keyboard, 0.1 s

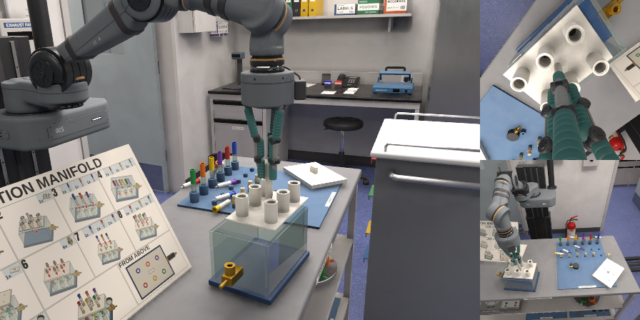R 50 286 788, 1 100 0, -48 0 -88, 13. Base. Camera 509, -1 31 95, 100 3 0

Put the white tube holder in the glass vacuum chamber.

> a4 s5 x6
